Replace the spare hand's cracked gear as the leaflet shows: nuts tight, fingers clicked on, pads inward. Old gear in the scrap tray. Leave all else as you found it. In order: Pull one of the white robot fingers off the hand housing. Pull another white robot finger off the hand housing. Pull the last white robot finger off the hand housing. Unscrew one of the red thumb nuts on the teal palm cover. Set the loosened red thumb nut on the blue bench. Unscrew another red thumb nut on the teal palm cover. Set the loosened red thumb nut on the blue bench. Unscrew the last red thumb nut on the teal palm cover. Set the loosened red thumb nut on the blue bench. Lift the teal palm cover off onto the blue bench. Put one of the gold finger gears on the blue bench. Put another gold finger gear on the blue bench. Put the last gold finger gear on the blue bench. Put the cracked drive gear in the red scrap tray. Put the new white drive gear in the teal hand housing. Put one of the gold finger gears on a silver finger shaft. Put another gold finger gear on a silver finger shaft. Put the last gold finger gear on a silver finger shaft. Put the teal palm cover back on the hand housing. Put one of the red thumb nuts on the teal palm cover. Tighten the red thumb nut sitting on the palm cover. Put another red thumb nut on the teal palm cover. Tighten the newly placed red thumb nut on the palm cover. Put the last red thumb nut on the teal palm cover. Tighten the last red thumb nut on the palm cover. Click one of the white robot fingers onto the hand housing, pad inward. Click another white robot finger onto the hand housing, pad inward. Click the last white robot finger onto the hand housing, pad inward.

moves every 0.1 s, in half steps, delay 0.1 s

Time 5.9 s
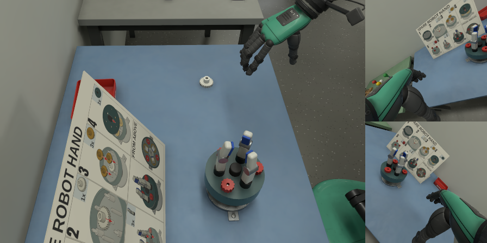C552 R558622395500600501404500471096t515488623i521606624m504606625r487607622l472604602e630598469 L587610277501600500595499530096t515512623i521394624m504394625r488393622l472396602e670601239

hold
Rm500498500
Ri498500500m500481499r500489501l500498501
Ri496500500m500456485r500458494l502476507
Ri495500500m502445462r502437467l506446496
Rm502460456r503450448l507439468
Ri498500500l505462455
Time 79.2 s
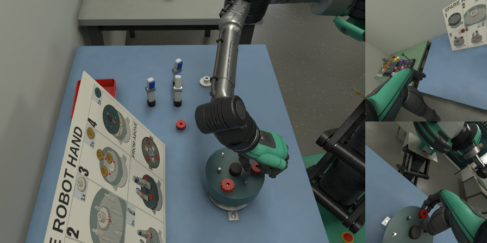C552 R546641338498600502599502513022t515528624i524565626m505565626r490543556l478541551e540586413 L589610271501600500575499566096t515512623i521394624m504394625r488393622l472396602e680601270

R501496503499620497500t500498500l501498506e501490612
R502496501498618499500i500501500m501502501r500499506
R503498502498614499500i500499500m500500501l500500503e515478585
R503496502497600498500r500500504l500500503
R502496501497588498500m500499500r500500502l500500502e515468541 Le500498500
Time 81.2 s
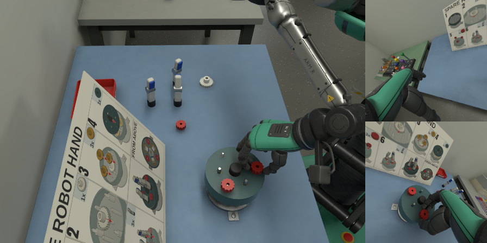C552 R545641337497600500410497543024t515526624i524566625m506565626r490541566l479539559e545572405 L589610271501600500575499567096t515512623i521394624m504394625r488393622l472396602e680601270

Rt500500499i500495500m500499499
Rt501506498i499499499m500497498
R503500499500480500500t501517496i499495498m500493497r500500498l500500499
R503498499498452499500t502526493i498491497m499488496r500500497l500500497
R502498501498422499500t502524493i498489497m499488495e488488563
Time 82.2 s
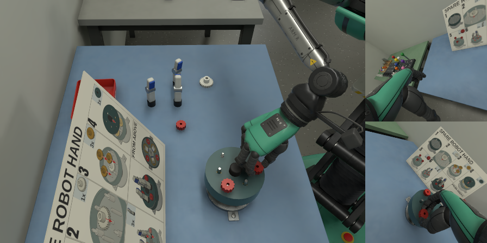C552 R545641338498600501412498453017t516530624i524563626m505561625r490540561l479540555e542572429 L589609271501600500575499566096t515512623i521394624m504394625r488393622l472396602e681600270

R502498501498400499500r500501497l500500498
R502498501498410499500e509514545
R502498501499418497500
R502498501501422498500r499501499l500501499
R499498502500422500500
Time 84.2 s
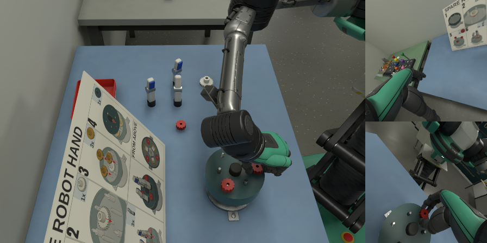C552 R545641338499600502594501533021t514529625i524565626m505564626r490543556l478542551e542586406 L589610271501600500575499567096t515512623i521394624m504394625r488393622l472396602e681601270

R501488503500612500500t501495500i500506500m500506499r500499502l500499501e486490603
R501492503498620499500i500504500m501506499r500497503l501497503e493490614
R501496503498620499500i500502500r500498506l501498505
R503496502498618499500m501501500r500499504
R504496500498614499500m501499500r500500503l500500502e515474581
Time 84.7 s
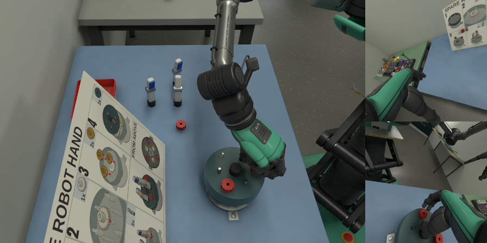C552 R545640338498600503580504440032t515524625i524571626m506571625r490540559l479539554e539584431 L589610271501600500575499567096t515512623i521394624m504394625r488393622l472396602e681601270

R505496499497600498500r500500502l500500502
R505496499496586500500r500500502
R504498500498582499500r500500502e512472523
R503498499498580499500r500500502l500500502e507480509
R503498499497578501500r500500502
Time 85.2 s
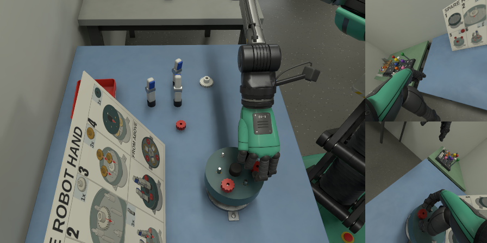C552 R545640339498600503502503400032t515524624i524570626m507570625r490540564l478539557e543577445 L589610271501600500575499567096t515512623i521394624m504394625r488393622l472396602e681601270

R503500499499582502500r500500502
R501498498500590500500l501500501
R501498498500598500500
R501498498502608501500
R504500498502616501500e502472383
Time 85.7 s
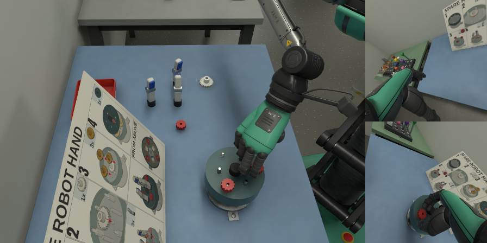C552 R545639338499600501428500431032t515524624i524570626m507570625r490540566l479539559e542573438 L589610271501600500575499567096t515512623i521394624m504394625r488393622l472396602e680601270

R504504498502618501500
R503508499503616502500t500502500i500497500m500498500e515494381
R503510499503602502500t500505500i500494500m500495500e517502401
R503508499502580501500t500505500i500494500m500495500e514508429
R503506502503548499500t500505500i500494500m500495500
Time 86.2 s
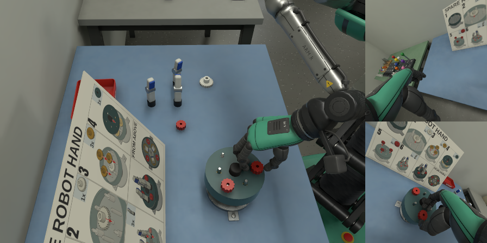C552 R545640337497600500404497527027t515525625i524567626m507568625r490540566l479539559e544570409 L589610271501600500575499567096t515512623i521394624m504394625r488393622l472396602e680601270

Rt500499500i500494500m500495500
Rt500499500i500494500m500495500
R502502501500500500500i499499500m500494500
Rt501511497i499495498m500497498r500500499
Rt502521494i498491496m499494496r500500497l500500498
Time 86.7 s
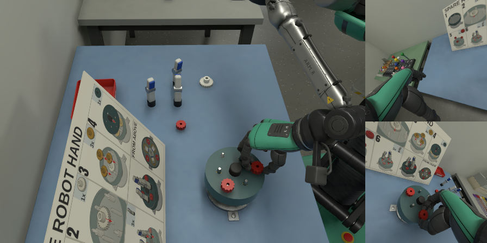C552 R545641338497600501412497547021t515526625i524561626m507561626r490540566l479539559e545571404 L589610271501600500575499566096t515512623i521394624m504394625r488393622l472396602e680601270

R503500499500498500500t503528490i498486494m499490494
R502498501500476500500t502521494i498488496m499492496r500500497l501500497
R502498501498450499500t502517495i498489497m500492497r500500497
R502498501499420497500r500500497l501501497e488490563
R502500501501396498500t502519494r500500497
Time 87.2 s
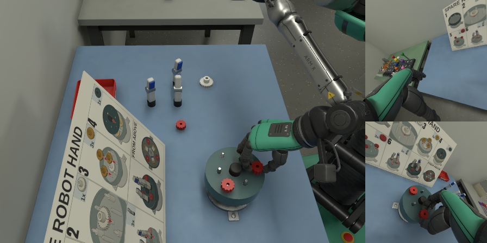C552 R545641338497600501407497535017t515529624i525561626m506561625r490540563l479539557e544571408 L589610271501600500575499567096t515512623i521394624m504394625r488393622l472396602e680601270

R502500501500384500500t502521493i497487495m499491496r500500497l500500498e487506608
R502500501498382499500t502523492i497486495m499489495r500501497l500500498
R503500502498386499500t503525491i497485494l500500498e500522609
R502500504498392499500l500501498
R503498502498400499500r499501498
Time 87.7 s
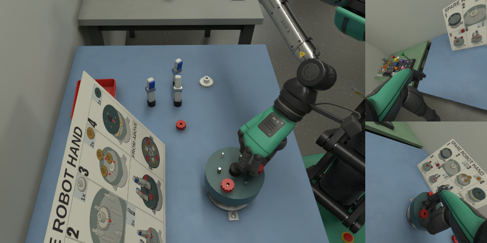C552 R545641338498600501425499434017t515530624i525561626m506561625r490541558l479540553e542573435 L589610271501600500575499567096t515512623i521394624m504394625r488393622l472396602e680601270

R502498501498410499500
R501498503498418499500
R501498503499422497500t503524492m500488495r500502499l500501499e501512510
R499498502499422497500
R501498503501422498500
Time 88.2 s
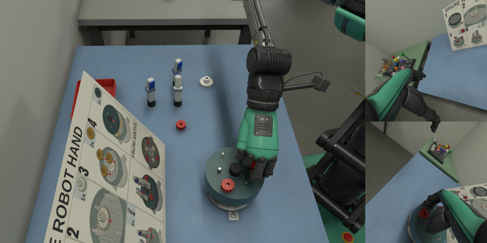C552 R545642338498600502499502400017t515530624i525562626m506562625r490542556l478541551e543578445 L589610271501600500575499567096t515512623i521394624m504394625r488393622l472396602e680601270

R501500503501414498500
R499500502501402498500
R499500502501394498500
R499500502501386498500e491514404
R499500502501382498500
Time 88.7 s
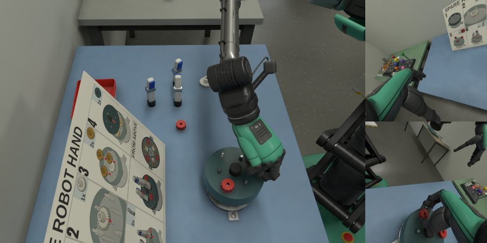C552 R546642338498600502568503427017t515531624i525562626m506562625r490543556l478542551e539585433 L589610271501600500575499567096t515512623i521394624m504394625r488393622l472396602e681601270

R499500502501382498500e507508390
R499500502503390499500
R499498502503408499500e518498415
R499498502503436499500t502514496i497490497m500492497
R499498502502470501500t500503500i500498500m500499500
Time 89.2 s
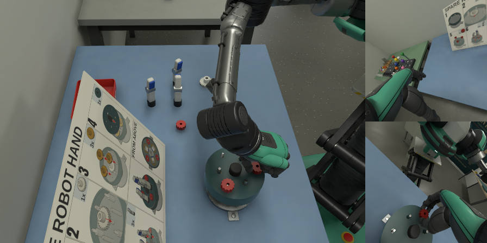C552 R546641338499600502596501529017t515530624i525562626m506562625r490543556l478542551e541586407 L589610271501600500575499567096t515512623i521394624m504394625r488393622l472396602e680601270

R499498502499502502500t500499500i500501500m500501500
R498494503500536500500t500499500i500501500m500502500
R498492503500566500500t500499499i500502499m500502499e486494555
R499488502500594500500t501498499i500503499m500502499e484488581
R502488501500614500500t501495500i500508500m500504499r500498502l500499502e487488604
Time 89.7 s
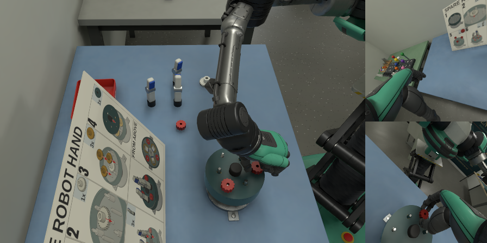C552 R545641338498600502597501525022t514528625i525564626m506565626r490543556l478542551e541586410 L589610271501600500575499566096t515512623i521394624m504394625r488393622l472396602e680601270

R502492501498620499500i499507500m500504499r500499504l500499503
R502496501497620501500i499503500m500503500r500497505l501498506
R502498501498618499500t500499500m500501500r500499506l500500504e510486601
R503496499497612498500l500500502e516472584
R505496499497600498500m500499500r500500504l500500502
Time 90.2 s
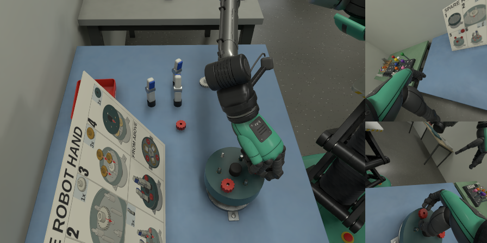C552 R545640339498600504564504423032t515523624i524571625m506571625r490540561l478540556e540583436 L589610271501600500575499567096t515512623i521394624m504394625r488393622l472396602e681601270

R505494499496588500500r500500502
R504496500496580500500r500500502e513470522
R504498500498578499500l500500501e506484510
R503498499500580500500
R501500498499584502500l501500501
